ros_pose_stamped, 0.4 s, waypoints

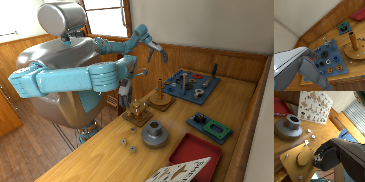R 354 -9 940, -1 1 -100, -14 -99 -1, 15, tips 16 30 124, 26 60 125, 6 60 125. L 441 357 1041, 0 0 -100, -100 0 0, 96, tips 15 12 123, 21 -106 124, 4 -106 125. Base. Camera 630 -548 1397, -31 78 -54, 95 31 -9
right_pose: {position: {x: 0.3541, y: -0.0088, z: 0.9401}, orientation: {x: -0.998, y: 0.069, z: 0.003, w: 0.004}}
right_gripper: {position: 0.0147}
right_thumb: {thumb_x: 0.0158, thumb_y: 0.0303, thumb_z: 0.1242}
right_index: {index_x: 0.0255, index_y: 0.0598, index_z: 0.1253}
right_middle: {middle_x: 0.0056, middle_y: 0.0602, middle_z: 0.1247}
left_pose: {position: {x: 0.4409, y: 0.3567, z: 1.0411}, orientation: {x: -0.707, y: 0.707, z: 0.000, w: 0.000}}
left_gripper: {position: 0.0960}
left_thumb: {thumb_x: 0.0151, thumb_y: 0.0120, thumb_z: 0.1231}
left_index: {index_x: 0.0212, index_y: -0.1057, index_z: 0.1242}
left_middle: {middle_x: 0.0041, middle_y: -0.1062, middle_z: 0.1253}
base: {forward: 0.0000, left: 0.0000, turn_left: 0.000}

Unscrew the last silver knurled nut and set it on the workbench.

right_pose: {position: {x: 0.3556, y: -0.0092, z: 0.9401}, orientation: {x: -0.926, y: -0.378, z: 0.002, w: 0.001}}
right_gripper: {position: 0.0005}
right_thumb: {thumb_x: 0.0190, thumb_y: 0.0618, thumb_z: 0.1106}
right_index: {index_x: 0.0211, index_y: 0.0428, index_z: 0.1185}
right_middle: {middle_x: 0.0052, middle_y: 0.0468, middle_z: 0.1182}
left_pose: {position: {x: 0.4408, y: 0.3563, z: 1.0413}, orientation: {x: -0.707, y: 0.708, z: -0.001, w: 0.001}}
base: {forward: 0.0002, left: 0.0001, turn_left: 0.000}
